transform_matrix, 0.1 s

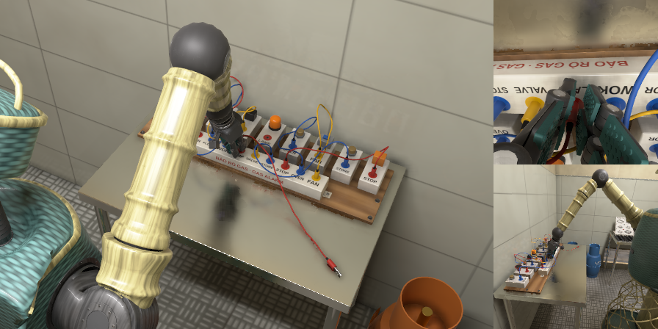R 815 -74 932, 32 -11 -94, 31 95 -1, 12. Base. Camera -319 -665 2198, 62 30 -72, 47 -88 4
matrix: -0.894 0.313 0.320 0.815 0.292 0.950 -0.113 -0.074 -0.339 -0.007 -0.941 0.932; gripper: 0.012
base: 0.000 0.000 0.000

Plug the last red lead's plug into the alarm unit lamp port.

matrix: -0.895 0.314 0.318 0.815 0.293 0.950 -0.111 -0.075 -0.336 -0.006 -0.942 0.933; gripper: 0.000
